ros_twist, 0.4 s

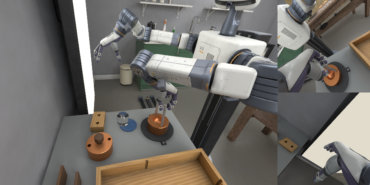R 636 -105 272, 0 0 -100, 100 0 0, 96, tips 15 -12 123, 21 106 124, 4 106 125, -13 107 122, -28 104 102. L 421 202 172, -2 -1 -100, 99 11 -2, 19, tips 15 -30 125, 24 -64 125, 6 -64 125, -10 -40 65, -22 -39 56. Camera 655 619 529, -22 -81 -54, -97 22 7

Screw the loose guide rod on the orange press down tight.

right_twist: {linear: {x: 0.000, y: 0.000, z: 0.000}, angular: {x: 0.00, y: 0.00, z: 0.00}}
right_gripper: {position: 0.096}
right_thumb: {thumb_x: 0.000, thumb_y: 0.000, thumb_z: 0.000}
right_index: {index_x: 0.000, index_y: 0.000, index_z: 0.000}
right_middle: {middle_x: 0.000, middle_y: 0.000, middle_z: 0.000}
right_ring: {ring_x: 0.000, ring_y: 0.000, ring_z: 0.000}
right_little: {little_x: 0.000, little_y: 0.000, little_z: 0.000}
left_twist: {linear: {x: -0.001, y: 0.004, z: 0.003}, angular: {x: 0.16, y: -0.17, z: 1.80}}
left_gripper: {position: 0.019}
left_thumb: {thumb_x: -0.002, thumb_y: -0.003, thumb_z: -0.001}
left_index: {index_x: 0.000, index_y: 0.002, index_z: 0.000}
left_middle: {middle_x: 0.000, middle_y: 0.000, middle_z: 0.000}
left_ring: {ring_x: 0.000, ring_y: 0.000, ring_z: 0.000}
left_little: {little_x: -0.001, little_y: 0.000, little_z: 0.006}
